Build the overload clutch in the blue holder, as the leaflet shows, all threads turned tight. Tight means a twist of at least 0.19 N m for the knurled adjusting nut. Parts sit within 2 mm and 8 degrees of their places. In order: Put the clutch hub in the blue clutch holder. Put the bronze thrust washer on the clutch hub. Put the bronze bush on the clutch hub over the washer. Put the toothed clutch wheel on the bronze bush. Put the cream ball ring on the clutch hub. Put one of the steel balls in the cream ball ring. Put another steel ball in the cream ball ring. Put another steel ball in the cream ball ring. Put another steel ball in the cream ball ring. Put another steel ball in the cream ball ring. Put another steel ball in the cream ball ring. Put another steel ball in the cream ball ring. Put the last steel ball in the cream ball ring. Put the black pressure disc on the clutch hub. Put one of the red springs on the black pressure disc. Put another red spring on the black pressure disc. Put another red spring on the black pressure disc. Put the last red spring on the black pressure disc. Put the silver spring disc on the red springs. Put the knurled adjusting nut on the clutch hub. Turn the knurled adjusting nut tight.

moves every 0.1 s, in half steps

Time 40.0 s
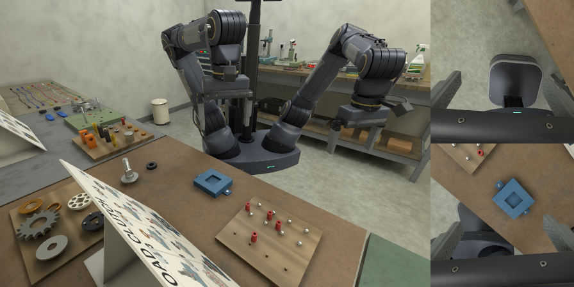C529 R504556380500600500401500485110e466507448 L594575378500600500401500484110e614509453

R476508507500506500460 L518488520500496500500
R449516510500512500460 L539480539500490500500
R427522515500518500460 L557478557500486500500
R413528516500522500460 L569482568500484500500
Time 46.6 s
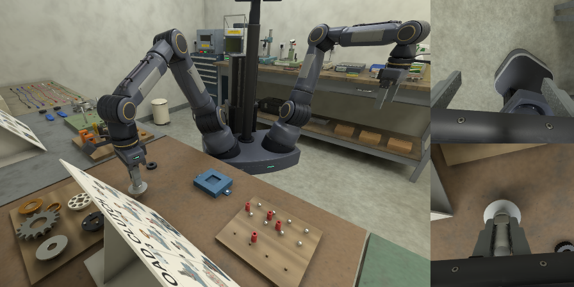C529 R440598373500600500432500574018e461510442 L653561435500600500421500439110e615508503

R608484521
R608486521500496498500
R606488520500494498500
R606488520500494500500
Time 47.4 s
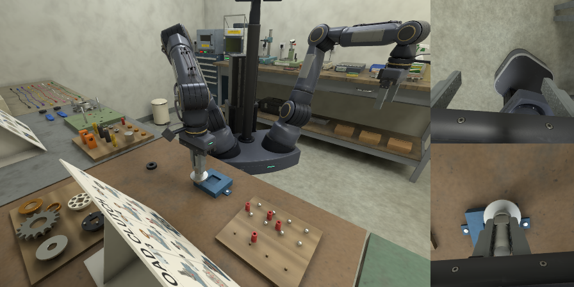C529 R487594382500600500427500568018e465507451 L653561435500600500421500439110e615508503

R561512513500498500500
R531516507
R512508502
hold
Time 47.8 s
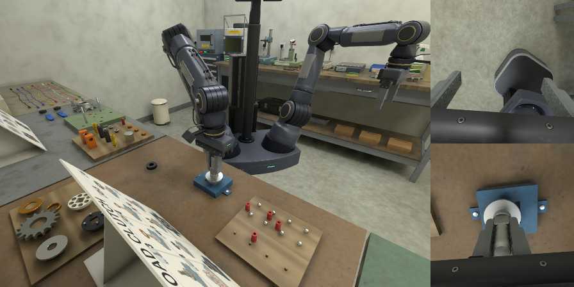C529 R496597383500600500426500567018e466507448 L653561435500600500421500439110e615508503

hold
hold
hold
R495496513498496500500
R491496523498494500500
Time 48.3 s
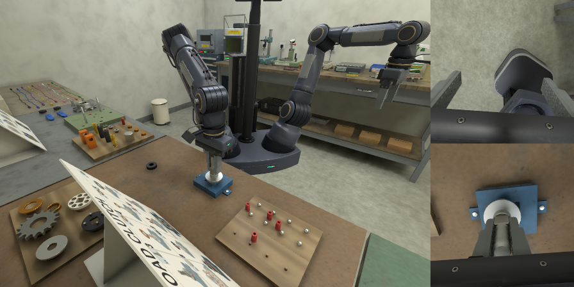C529 R496597384500600500426500567018e465507450 L653561435500600500421500439110e615508503

R494494517
hold
hold
hold
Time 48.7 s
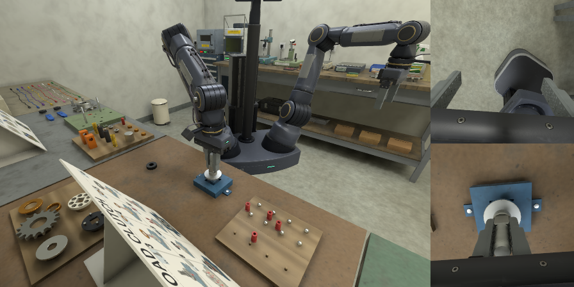C529 R495597386500600500424501566018e465506452 L653561435500600500421500439110e615508503

R498498502
R498500502
R500504502
R500506502
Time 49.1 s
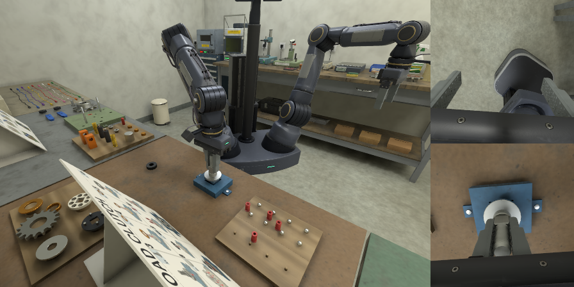C529 R495597386500600500424501566018e465506451 L653561435500600500421500439110e615508503

R500506502
R500508502
R500510502
R500510502
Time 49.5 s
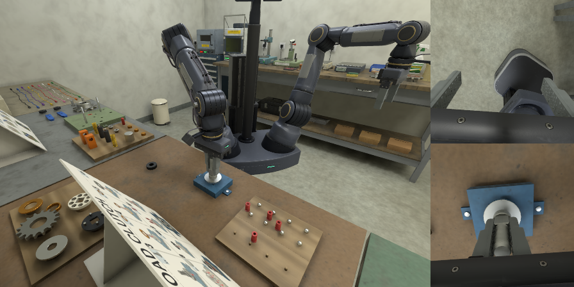C529 R495601386500600500424501566018e465507450 L653561435500600500421500439110e615508503

hold
hold
hold
R500500502502500500540
R500500502502500500540
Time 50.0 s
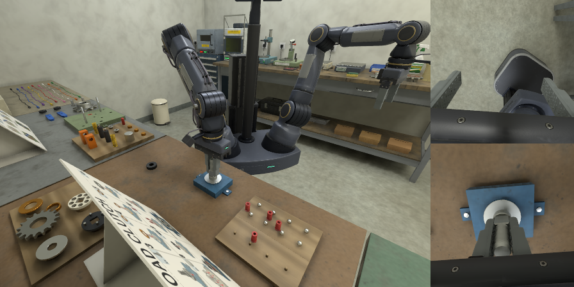C529 R495601386500600500424500566018e465507449 L653561435500600500421500439110e615508503

R498498502500500500540
R498498502500500500540
R500500502500500500540
R500500500500500500527
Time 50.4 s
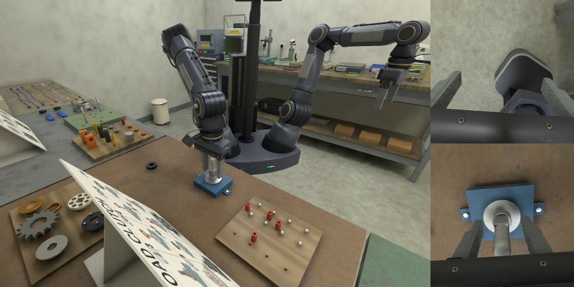C529 R495601386500600500424500566053e465507449 L653561435500600500421500439110e615508503

hold
L500498502
hold
hold
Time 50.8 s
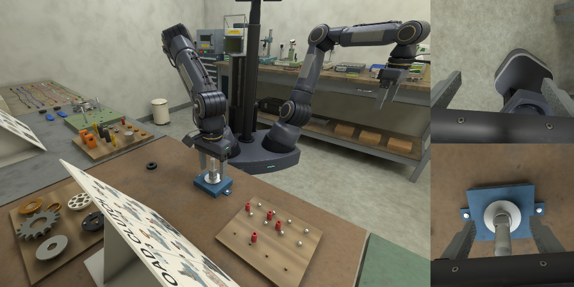C529 R495601386500600500424500566072e465507449 L653561435500600500421500439110e615508503

R500484502
R500456502
R500434502
R500420502
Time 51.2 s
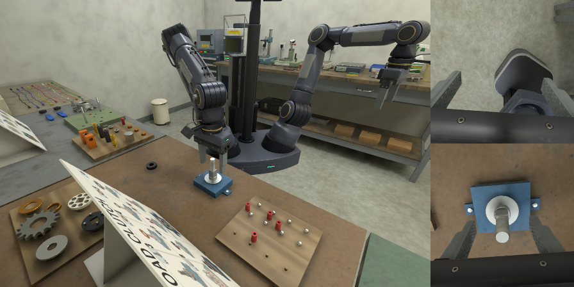C529 R495593386500600500424500566072e465506453 L653561435500600500421500439110e615508503

R496414501
R490412500500500502500
R469432493498500502500
R432466485495500503500
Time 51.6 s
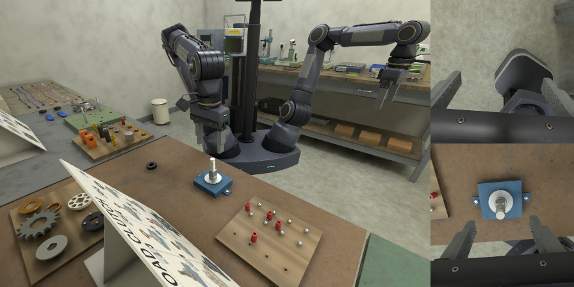C529 R493576386500600499424500565072e463506458 L653561435500600500421500439110e615508503

R404496480495500505500
R392512479495500505500
R394520480495498505500
R394522478492498507500
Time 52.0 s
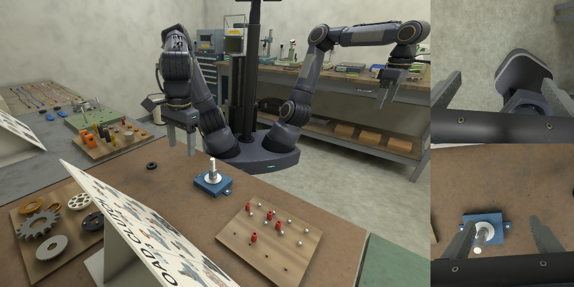C529 R470577381496600495424500565072e463506460 L653561435500600500421500439110e615508503

R394520478492500507500
R394520478494500507500
R396522478495498505500
R394522478493498505500
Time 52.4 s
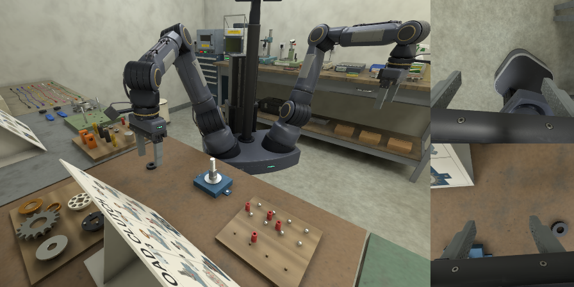C529 R446581376492599491423500564072e463506456 L653561435500600500421500439110e615508503

R394520478492500507500
R396520478492500507500
R394522478492500507500
R396520478492500507500
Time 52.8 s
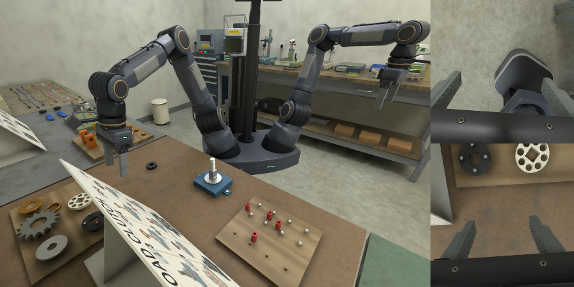C529 R423586370488598486423500564072e462508447 L653561435500600500421500439110e615508503

R396520478492498507500
R396520480493498505500
R396520480493500505500
R394520478492500507500
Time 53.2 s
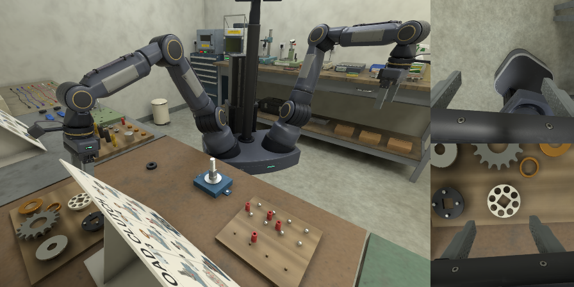C529 R400591366485597481423501563072e457514435 L653561435500600500421500439110e615508503

R394520478492500507500
R396520478494498507500
R398520478495498505500
R396520478493500505500
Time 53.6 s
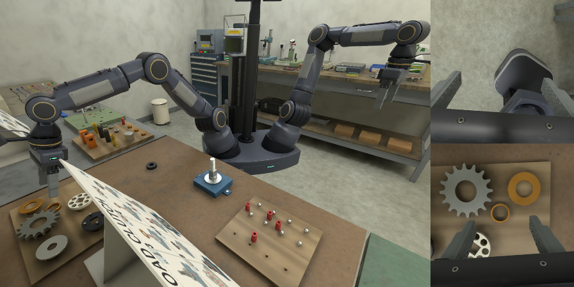C529 R376596360481595477422500562072e446526424 L653561435500600500421500439110e615508503

R414524482493500505500
R445532488495500505500
R473526494
R492510498
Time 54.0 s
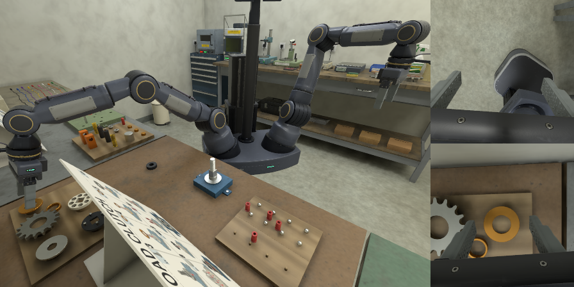C529 R362602357479594474422500562072e437538419 L653561435500600500421500439110e615508503

hold
R502498502
hold
R502504500
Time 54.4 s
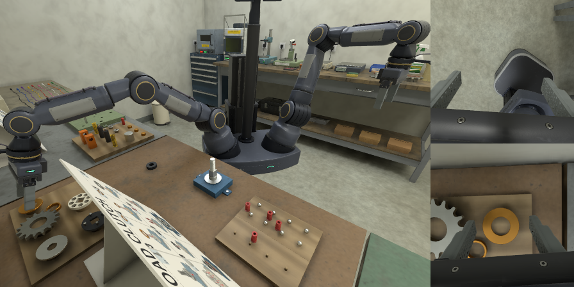C529 R362603357479594474422500562072e437538419 L653561435500600500421500439110e615508503

R504512499498500500500
R506518499
R503516503
R502510502
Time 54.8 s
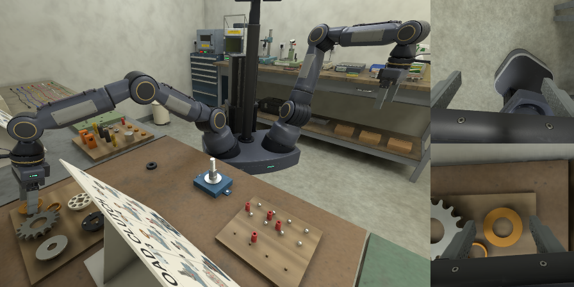C529 R363607357479594473422500562072e437538419 L653561435500600500421500439110e615508503

hold
hold
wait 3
R502496500
hold
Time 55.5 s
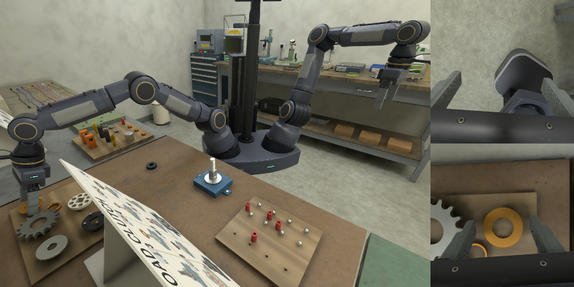C529 R363607357479594473422500562072e437538419 L653561435500600500421500439110e615508503

hold
hold
R502498502500500500476
hold
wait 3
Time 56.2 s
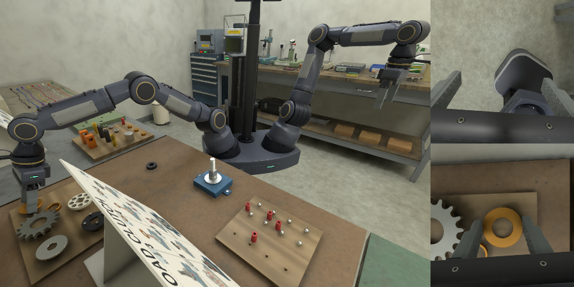C529 R363607357479594473422500562053e437538419 L653561435500600500421500439110e615508503

hold
R507486504
R519466506500498500500
R547456512500496500500
